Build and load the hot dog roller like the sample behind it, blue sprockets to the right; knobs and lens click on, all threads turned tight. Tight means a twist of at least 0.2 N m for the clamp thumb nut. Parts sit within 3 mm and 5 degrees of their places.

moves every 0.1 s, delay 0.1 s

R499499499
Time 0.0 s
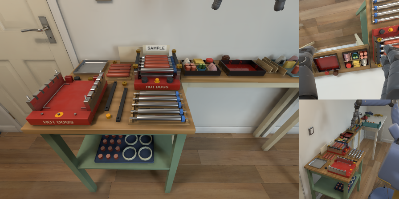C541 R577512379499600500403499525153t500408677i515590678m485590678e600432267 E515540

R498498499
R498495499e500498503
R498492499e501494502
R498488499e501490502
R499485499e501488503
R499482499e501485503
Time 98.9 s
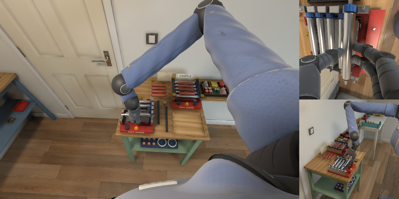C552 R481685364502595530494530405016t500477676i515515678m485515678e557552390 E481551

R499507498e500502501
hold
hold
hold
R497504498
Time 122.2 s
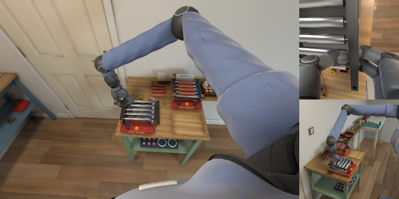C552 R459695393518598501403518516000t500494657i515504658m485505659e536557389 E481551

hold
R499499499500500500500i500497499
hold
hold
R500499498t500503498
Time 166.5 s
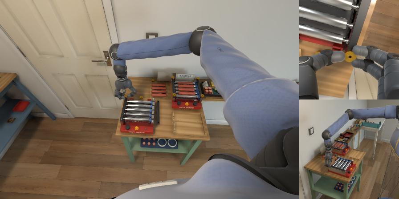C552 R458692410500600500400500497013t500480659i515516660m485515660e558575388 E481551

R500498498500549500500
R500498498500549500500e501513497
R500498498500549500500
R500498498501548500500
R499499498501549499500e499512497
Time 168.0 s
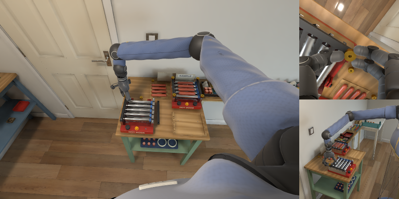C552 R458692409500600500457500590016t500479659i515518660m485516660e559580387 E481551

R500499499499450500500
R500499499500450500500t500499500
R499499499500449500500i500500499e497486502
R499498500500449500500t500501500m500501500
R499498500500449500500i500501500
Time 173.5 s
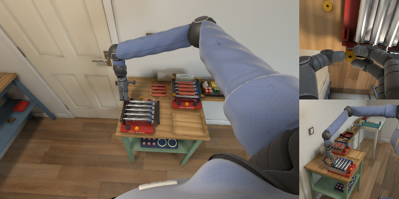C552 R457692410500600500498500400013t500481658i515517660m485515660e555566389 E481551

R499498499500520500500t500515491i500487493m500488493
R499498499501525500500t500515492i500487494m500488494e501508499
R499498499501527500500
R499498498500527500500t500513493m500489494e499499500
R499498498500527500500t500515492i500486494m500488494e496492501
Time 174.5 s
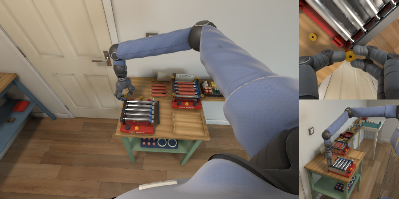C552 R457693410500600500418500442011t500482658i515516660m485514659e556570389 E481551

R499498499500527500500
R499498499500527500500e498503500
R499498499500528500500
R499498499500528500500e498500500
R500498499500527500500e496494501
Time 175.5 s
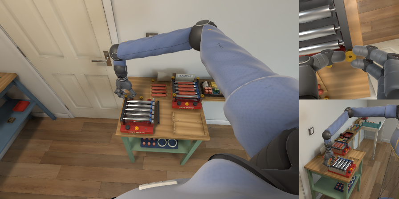C552 R458693410500600500408500538011t500482658i515516659m485514659e557570389 E481551

R499498499501521500500
R500497499500514500500
R500499499500494500500
hold
hold
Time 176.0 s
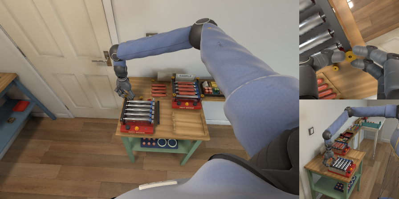C552 R458693409500600500415499552011t500482658i515516659m485514659e557568389 E481551

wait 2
Rt500509496i500492497m500493497
Rt500501500i500499500m500499500
Rt500499500i500501500m500501500
Rt500497500i500502500m500502500
Rt500497499i500503499m500503499
Rt500493500i500507500m500508500
Rt500486500i500517500m500519500
Rt500484506i500528511m500525511
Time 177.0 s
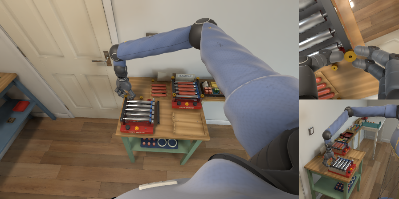C552 R458693410500600500414500552020t500477658i515520660m485519660e557568389 E481551

R499498498t500480516i500526518m500525518
Rt500478516i500519514m500519514
Ri500510507m500512507
Rt500487505i500505503m500508503
Rt500490502
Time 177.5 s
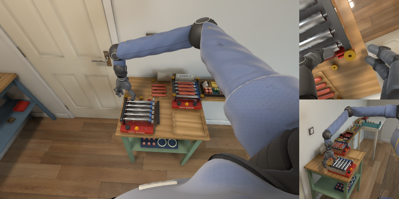C552 R458692410500600500415500552074t500454673i515551676m485549676e556567389 E481551

Rt500491500
Rt500492500
Rt500493500
R501498497t500494500
R502489497501498501500
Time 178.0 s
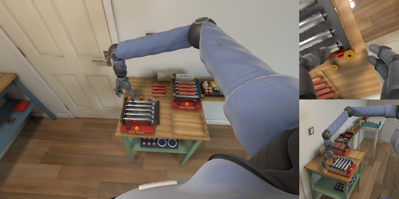C552 R458692410501600500415501552089t500444675i515555678m485556678e556567389 E481551

R508480494501491502500t500500501
R520475487501479502500t500503501
R532477480500467503500e540478499
R538480476500460503500e548478496
R542483474500456503500e549481494
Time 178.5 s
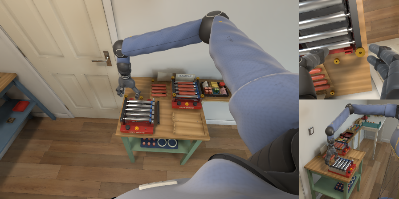C552 R466683405497600501403497526092t500442676i515555678m485556678e568560389 E481551

R542486474499455503500t500501500e548484492
R542489475498455503500e548485490
R541492475497455503500
R543497474496454502500
R542500474496454501500
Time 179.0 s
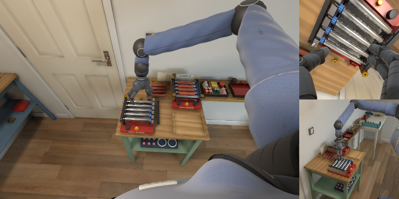C552 R487677392492600496415491447090t500443677i515555678m485556678e593550384 E481551

R541505475496456501500e527494490
R541511475496456501500e521495491
R539519476496458500500e516501494
R532528479497464500500e509509497
R524534484497473500500e502514500
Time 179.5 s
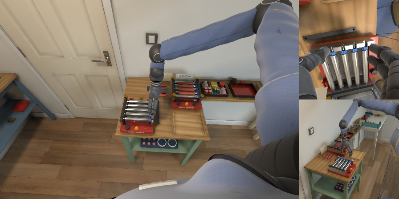C552 R508680379496599486474486405090t500443677i515555678m485556678e607548379 E481551

R515534490498483499500
R507529494499491499500
R503522496500496500500
R501512498
R500504499
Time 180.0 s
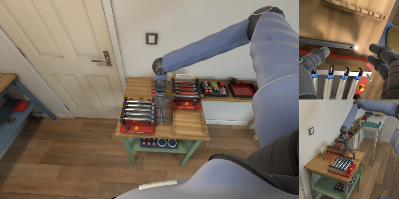C552 R517698373502598482510482402090t500443677i515555678m485556678e606555379 E481551

hold
hold
hold
R499503500
R499508501
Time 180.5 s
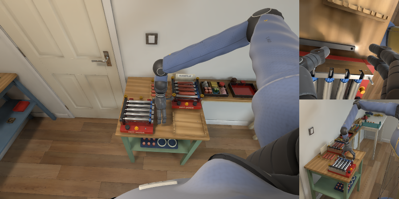C552 R517700373502598482510482402090t500443677i515555678m485556678e606556380 E481551

R499510500
R500509500501500499500
R500509500
R500508499
R500507499
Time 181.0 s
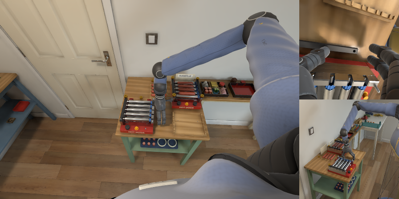C552 R517705374503598483510483402090t500443677i515555678m485556678e604560380 E481551

R500505499
R504503499
R510502499e508499497
R519501500499501500500e515497494
R525501502
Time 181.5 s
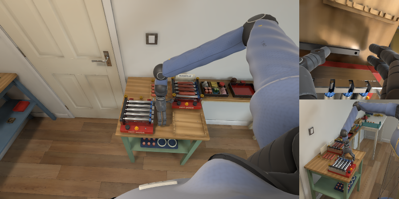C552 R519707375502599484510484402090t500444676i515555678m485556678e605561380 E481551

R527501502t500499501
R527501501499501500500
R524501501499502499500t500498501
R522501501
R518501501
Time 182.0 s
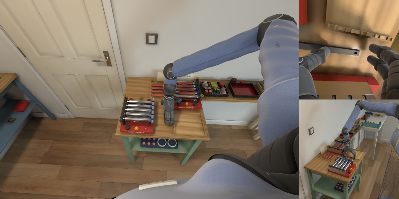C552 R532707376501599484509484402090t500443677i515555678m485556678e617559375 E481551

R516501501t500499500e514506492
R512501503e513511492
R509501506e509511494
R505501508e501505499
R502501508t500498500
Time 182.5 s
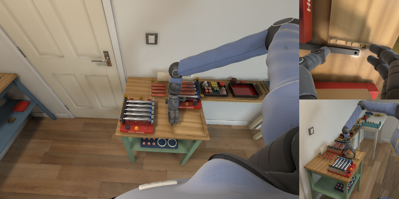C552 R539707379502599484509484402090t500444677i515555678m485556678e624561370 E481551

R500501505
hold
Rt500496500
hold
hold
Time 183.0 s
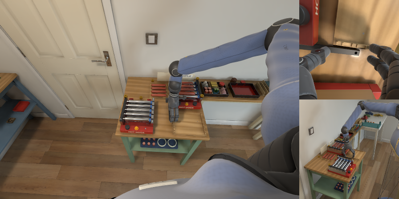C552 R539707381502599484508484402089t500444677i515555678m485556678e623561371 E481551

Rt500497500
R500499499499501500500t500503500i500496500m500497500
R500492499499503500500t500512496i500489495m500489497
R500484500500508500500i500489495m500489496
R499483504502521500500t500512492i500488489m500488491
R499488507503533500500t500511489i500487485m500486484
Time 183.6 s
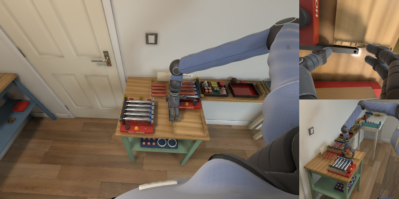C552 R540705381501599484505484401077t500450675i515548676m485550677e625560369 E481551

R498494509504541499500t500512486i500488487m500488486e515504490
R498497511504545498500t500510490i500489493m500489491e512503492
R497499511504547497500i500491498m500490497
R498500511504547497500i500495500m500489500
R497501511504546497500t500502500i500495500m500495500
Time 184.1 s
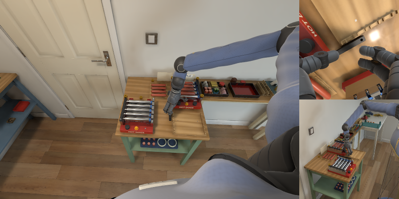C552 R539701387495600492434491425038t500469659i515528660m485529660e632562365 E481551

R498502511504546496500t500505501i500495500m500495500e496507502
R497502510503540496500t500507501e492505505
R497502508501534496500t500505500e490506506
R498503504500524497500t500504500e493507504
R498503503501516498500t500500499i500499500m500499500e495504503
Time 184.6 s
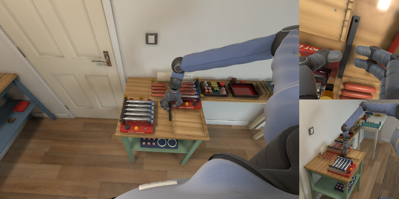C552 R538703393498600500401498486026t500474659i515522660m485521660e629566366 E481551

R499502501501508499500t500504497i500495498m500496498
Rt500501499i500499499m500499499
Rt500501500i500501500m500501500
R500498499500500500500
R500499499t500500501
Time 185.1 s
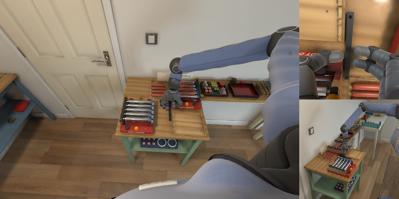C552 R538705394501600500400501506021t500477658i515520659m485520659e628567367 E481551

R500506499
R500513498
R500516498
R500515499
R499512499
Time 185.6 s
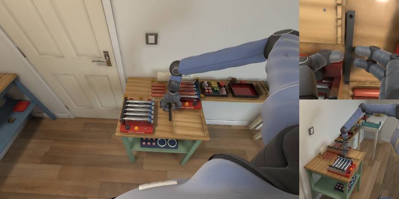C552 R538711394501600500400501506022t500477658i515521660m485521660e627569367 E481551

R499508498
R500507498
R500506499
R499506499
R499505499
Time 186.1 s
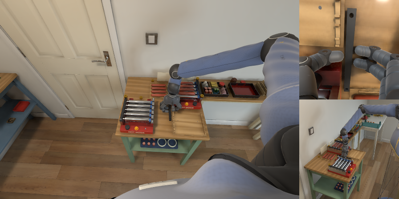C552 R538716394501600500400501506022t500477658i515521660m485521660e626573368 E481551

hold
hold
hold
Rt500505500i500496500m500496500
hold
Rt500505500i500496500m500496500
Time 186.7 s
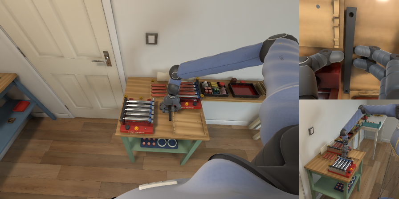C552 R538717394500600500400500506018t500479658i515520660m485519660e625574368 E481551

R499499499t500504500i500496500m500496500
Rt500498500i500500501m500500501
Rt500501498i500498499m500498499
Rt500505497i500496498m500496498
Rt500508496i500495497m500494497
R500497499
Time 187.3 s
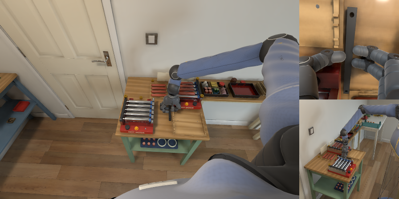C552 R538717395500600500400500506012t500482658i515517659m485516659e625574368 E481551

R499490498t500507497i500494498m500494498
R497480497e505491499
R490471493e501486502
R482466487500500500500t500507496i500493497m500493497e497487504
R473463482e492487507
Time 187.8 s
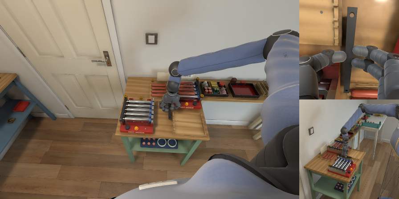C552 R536710393500600500400500506011t500483658i515516659m485516660e626570367 E481551

R469464480e487487510
R467464479500501500500
R468468478
R470472480
R475478483
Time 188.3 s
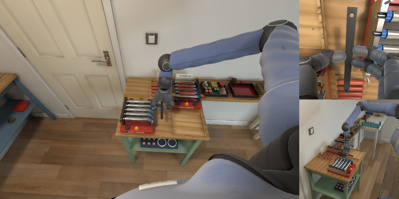C552 R521692383499600501400499507011t500483658i515516659m485516660e619564373 E481551

R481486487
R487493491
R493497495e494497503
R498498497e498497501
Re502499499
